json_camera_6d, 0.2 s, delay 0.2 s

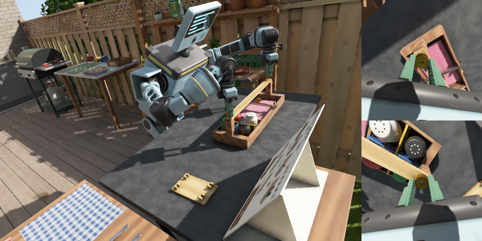R 214 -36 986, 17 88 44, 10 43 -90, 28. L 501 -266 1281, 16 87 47, 12 46 -88, 28. Base. Camera 1425, -17 -87 -47
{"right": {"position": [0.214, -0.036, 0.986], "rotation": [0.980, -0.201, 0.016, 0.103, 0.433, -0.896], "gripper": 0.028}, "left": {"position": [0.501, -0.266, 1.281], "rotation": [0.980, -0.198, 0.027, 0.116, 0.458, -0.882], "gripper": 0.028}, "base": [0.000, 0.000, 0.000]}

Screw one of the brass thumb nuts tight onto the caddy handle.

{"right": {"position": [0.214, -0.036, 0.986], "rotation": [0.936, 0.004, -0.351, -0.311, 0.476, -0.823], "gripper": 0.024}, "left": {"position": [0.501, -0.266, 1.281], "rotation": [0.980, -0.198, 0.027, 0.116, 0.457, -0.882], "gripper": 0.022}, "base": [0.000, 0.000, 0.000]}
